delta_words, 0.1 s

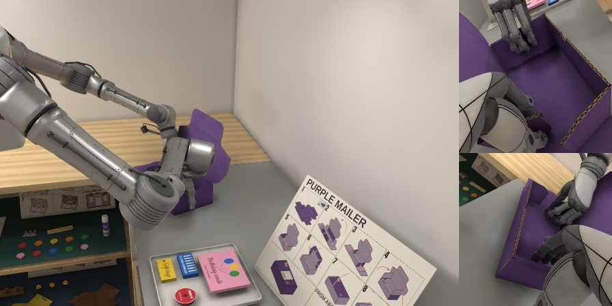R -111 769 1261, 2 100 -6, -32 7 95, 73, tips 12 11 134, 25 95 136, 6 106 135, -11 112 131. L -195 800 1477, -15 99 0, -66 -10 75, 0, tips 17 -39 134, 25 -53 134, 6 -54 133, -11 -57 130. Base. Camera 817, 1 43 91, 100 -3 0

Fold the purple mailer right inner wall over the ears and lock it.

R right 10 down 2 away 3 ccw 8 close 7t502510500i499504500m500501500r500500500 L left 3 down 13 away 2 tipleft 1t501483494i498506497m500500501r500499500 B500500500
